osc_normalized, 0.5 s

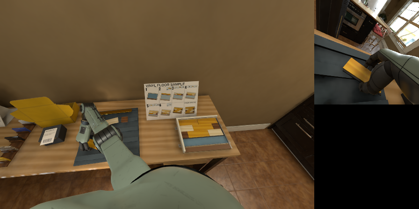R 241 576 890, -3 0 -100, -99 -12 3, 52, tips 20 20 149, 31 91 150, 9 92 150, -13 49 72. Base. Head 23 49. Camera 102 30 1683, 61 26 -75, 39 -92 0

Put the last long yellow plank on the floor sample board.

[0.005, -0.004, 0.161, -0.001, -0.037, -0.015, 0.36, 0.000, 0.000, 0.000, 0.000, 0.000, 0.000, 0.000, 0.000, 0.000, 0.000, 0.014, -0.023, 0.000, 0.000, 0.000, 0.000, 0.000]
